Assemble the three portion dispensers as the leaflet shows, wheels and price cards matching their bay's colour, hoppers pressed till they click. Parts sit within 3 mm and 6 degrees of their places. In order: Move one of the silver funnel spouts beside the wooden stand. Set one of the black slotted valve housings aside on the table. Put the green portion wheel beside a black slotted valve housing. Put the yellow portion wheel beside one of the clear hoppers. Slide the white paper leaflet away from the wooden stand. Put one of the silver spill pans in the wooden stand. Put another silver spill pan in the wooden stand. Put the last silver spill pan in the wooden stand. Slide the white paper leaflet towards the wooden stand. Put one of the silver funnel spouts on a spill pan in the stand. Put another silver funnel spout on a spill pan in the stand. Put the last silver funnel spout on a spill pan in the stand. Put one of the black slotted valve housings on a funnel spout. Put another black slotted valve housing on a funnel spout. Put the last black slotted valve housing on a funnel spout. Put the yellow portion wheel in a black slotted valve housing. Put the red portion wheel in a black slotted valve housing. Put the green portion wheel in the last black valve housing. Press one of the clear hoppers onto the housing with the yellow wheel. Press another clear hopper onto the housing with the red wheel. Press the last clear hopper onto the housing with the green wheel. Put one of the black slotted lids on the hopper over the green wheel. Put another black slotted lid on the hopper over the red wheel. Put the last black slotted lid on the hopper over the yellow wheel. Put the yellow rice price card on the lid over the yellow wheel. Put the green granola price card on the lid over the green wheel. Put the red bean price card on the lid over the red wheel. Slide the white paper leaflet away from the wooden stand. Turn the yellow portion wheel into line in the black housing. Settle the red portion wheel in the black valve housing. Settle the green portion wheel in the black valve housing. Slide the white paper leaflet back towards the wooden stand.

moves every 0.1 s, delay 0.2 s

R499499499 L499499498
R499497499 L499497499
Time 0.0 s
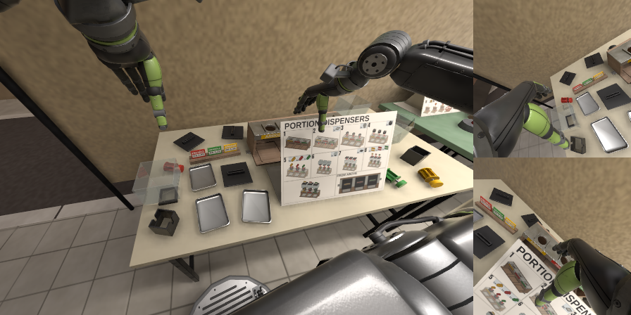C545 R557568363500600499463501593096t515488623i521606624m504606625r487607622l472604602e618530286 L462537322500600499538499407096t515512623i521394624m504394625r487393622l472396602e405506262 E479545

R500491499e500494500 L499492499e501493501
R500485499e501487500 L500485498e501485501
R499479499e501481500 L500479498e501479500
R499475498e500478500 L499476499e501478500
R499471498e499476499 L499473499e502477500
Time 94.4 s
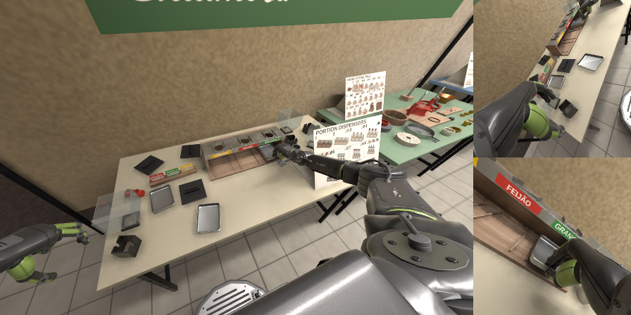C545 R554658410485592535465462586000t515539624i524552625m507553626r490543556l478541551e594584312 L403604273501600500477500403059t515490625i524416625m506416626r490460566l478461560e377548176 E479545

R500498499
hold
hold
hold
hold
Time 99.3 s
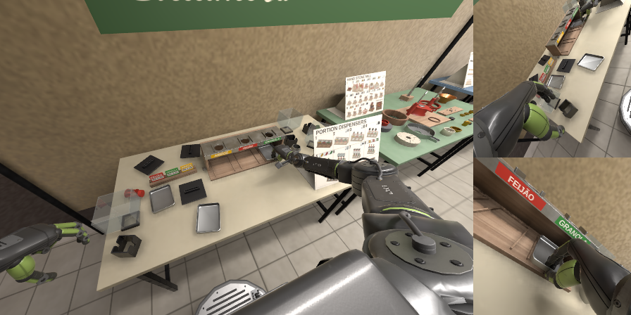C545 R554661411488592538467460585004t515536624i524555626m509556626r490543556l478541551e591584314 L403604273501600500477500403059t515490625i524416625m506416626r490460566l478461560e377548177 E479545

Rr500500504
Ri500499500r500500504l500500503
Ri500499500r500500502l500500502
Rr500500502l500500502
hold
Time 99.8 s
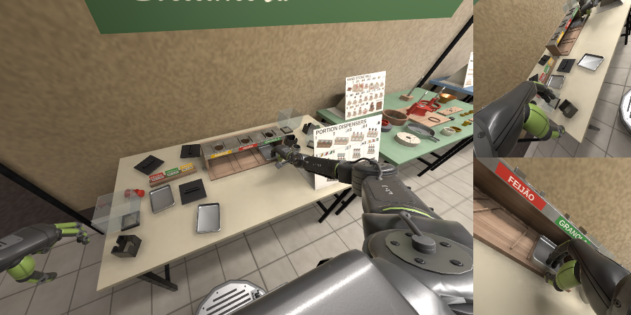C545 R554661411488592538467460585014t515532624i524561625m506561625r490541563l478540558e591584314 L403604273501600500477500403059t515490625i524416625m506416626r490460566l478461560e377548177 E479545

R500497499r500499501
R500489499r500499501
R498480498
R493475492
R488476485500501500500
R483481476499502500500t500498500i500502500m500502500
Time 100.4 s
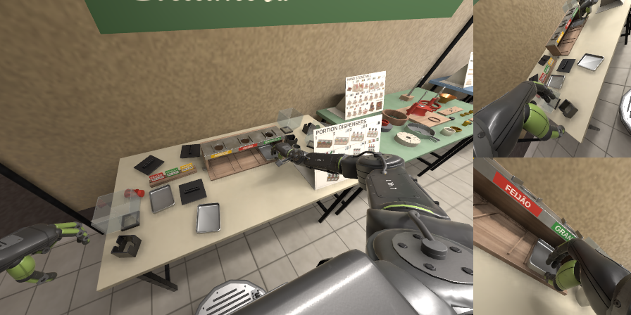C545 R553655410488592538467460585014t515532624i524561626m506561625r490540566l478539559e592578316 L402604273501600500477500403059t515490625i524416625m506416626r490460566l478461560e377548176 E479545

R474490465498503500500
R467496458498503500500
R465498456498503500500
R465498456499503500500
R464498456499503500500
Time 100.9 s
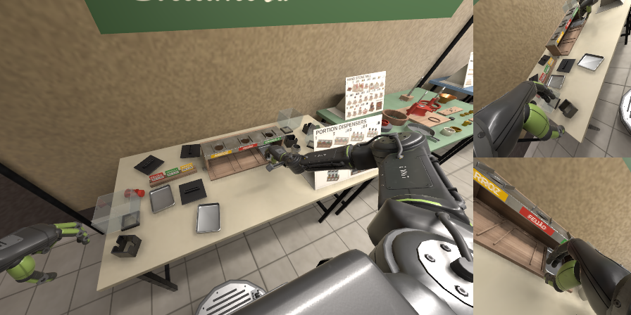C545 R540648394489592537470461587017t515531624i524563626m506563625r490540566l478539559e596563318 L403604273501600500477500403059t515490625i524416625m506416626r490460566l478461560e377548177 E479545

R465497457499503500500
R465497457499502500500
R464498457498502500500
R465498457498503500500
R466497457499503500500e473513512
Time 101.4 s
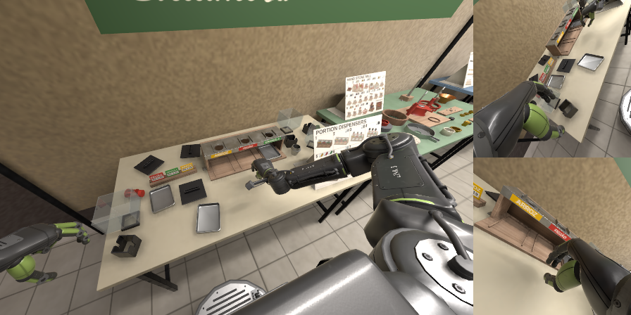C545 R521647369492593536475463590018t515531624i524563626m506563625r490540566l478539559e593565320 L402604273501600500477500403059t515490625i524416625m506416626r490460566l478461560e377548177 E479545

R465497456499503500500e467515513
R465497457499503500500e464517512
R465498457499503500500e459520510
R465498456499503500500e455524506
R465497456499503500500e453526502
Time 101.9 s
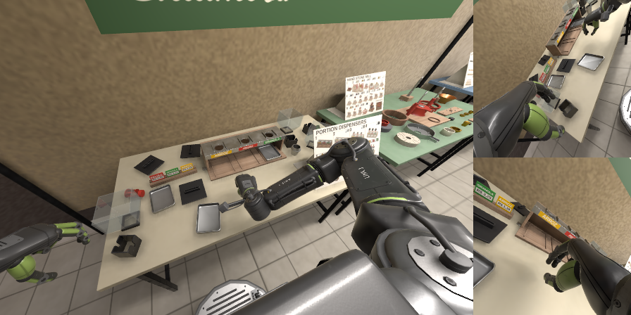C545 R502646346494594534480465592018t515531624i524563626m506563625r490540566l478539559e577574326 L403604273501600500477500403059t515490625i524416625m506416626r490460566l478461560e378548177 E479545

R466497457499503500500e451526498
R466498457499503500500e449526493
R470498462499503500500e454522490
R478498471e463514491
R484498479500502500500e470507494
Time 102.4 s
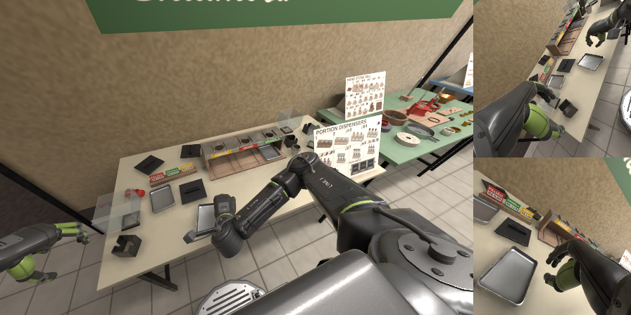C545 R481645320496594533486467593018t515531624i524563626m506563625r490540566l478539559e547590324 L403604273501600500477500403059t515490625i524416625m506416626r490460566l478461560e378548177 E479545

R484499479499501501500e462491499
R485502481499501501500e449470503
R489509486e459480498
R493513490500501499500e479500493
R498512494e493508494
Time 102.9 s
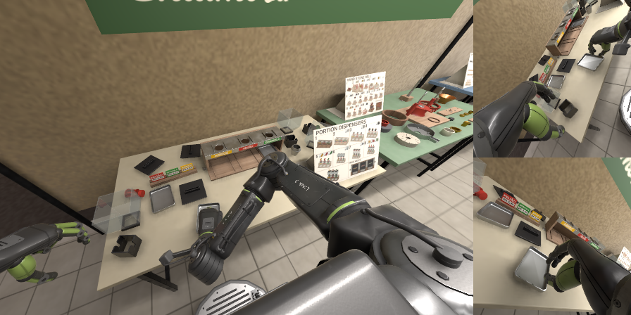C545 R473646310496594533489467594018t515531624i524563626m506563625r490540566l478539559e529586324 L403604273501600500477500403059t515490625i524416625m506416626r490460566l478461560e378548177 E479545

R501507499e498505497
R502503500
hold
hold
hold
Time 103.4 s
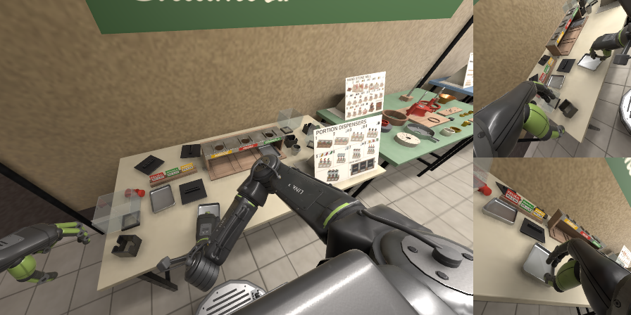C545 R472651308497595532489468594018t515531624i524563626m506563625r490540566l478539559e524586321 L403604273501600500477500403059t515490625i524416625m506416626r490460566l478461560e378548177 E479545

hold
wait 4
R501500500
hold
hold
hold
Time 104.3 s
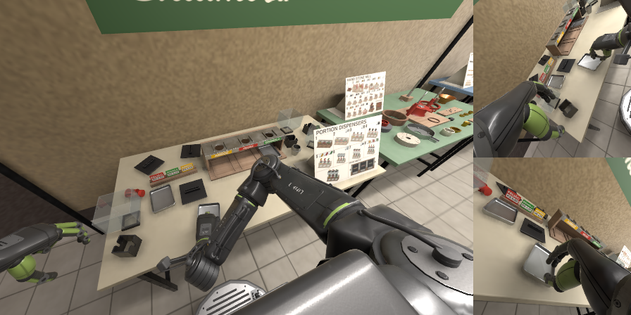C545 R472651308497595532489468594018t515531624i524563626m506563625r490540566l478539559e524586321 L403604273501600500477500403059t515490625i524416625m506416626r490460566l478461560e378548177 E479545

R502505500
R502512500
R502518500e504513494
R501520500500500501500e507518492
R501518500e508518492
